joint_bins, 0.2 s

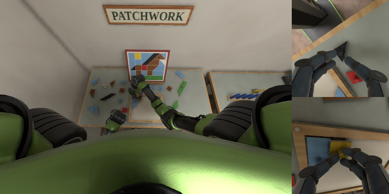R joints -35 11 86 29 -93 121, 404 52 847, -15 -25 -96, 20 -96 22, 1, tips 0 -9 145, 12 12 148, -12 6 146. L joints -29 -41 130 -32 -83 -99, 218 194 854, -8 -9 -99, 64 76 -13, 16, tips 0 17 145, 12 -16 146, -12 -16 147. Torso joints 695. Base. Head -2 69. Camera 88 -1 1674, 36 -1 -93, -4 -100 0

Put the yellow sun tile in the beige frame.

129 128 128 128 127 128 0 128 128 128 128 128 128 128 128 128 128 128 128 128 128 128 31 128 128 128 128 128 128 128 128 128 128 128 128 128 128 128
